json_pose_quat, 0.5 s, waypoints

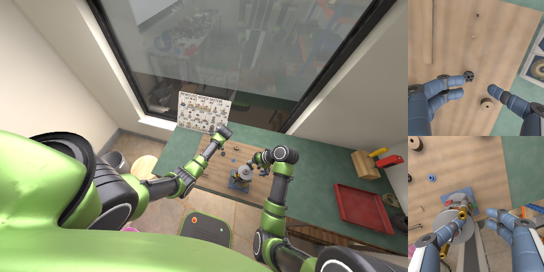R 453 -180 211, -3 -10 -99, -22 -97 11, 34, tips 0 -26 145, 12 26 146, -12 25 146. L 622 53 108, -3 -1 -100, 99 13 -3, 35, tips 0 27 130, 12 -26 131, -12 -26 131. Base. Camera 103 20 947, 54 17 -82, 29 -96 0
{"right": {"position": [0.453, -0.180, 0.211], "rotation": [0.053, 0.992, -0.112, -0.010], "gripper": 0.034, "thumb": [0.000, -0.026, 0.145], "index": [0.012, 0.026, 0.146], "middle": [-0.012, 0.025, 0.146]}, "left": {"position": [0.622, 0.053, 0.108], "rotation": [0.009, -0.661, -0.750, 0.012], "gripper": 0.035, "thumb": [0.000, 0.027, 0.130], "index": [0.012, -0.026, 0.131], "middle": [-0.012, -0.026, 0.131]}, "base": [0.000, 0.000, 0.000]}

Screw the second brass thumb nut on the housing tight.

{"right": {"position": [0.455, -0.180, 0.211], "rotation": [0.045, 0.852, -0.521, -0.027], "gripper": 0.024, "thumb": [0.000, -0.025, 0.145]}, "left": {"position": [0.622, 0.054, 0.108]}}
